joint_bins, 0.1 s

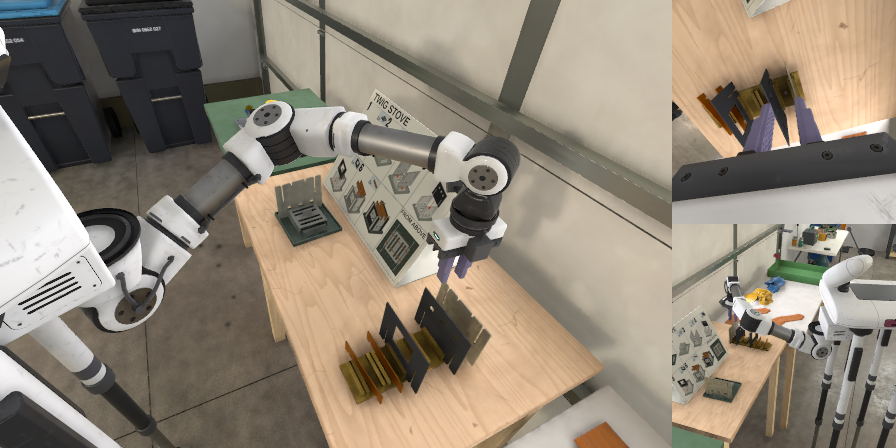R joints -7 112 87 84 68 95 39, 677 -337 168, 0 0 -100, 89 -46 0, 26. Torso joints 589. Base. Camera 230 -477 653, 54 52 -67, 70 -71 2

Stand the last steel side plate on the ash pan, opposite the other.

131 126 129 126 129 126 124 61 128 128 128 128
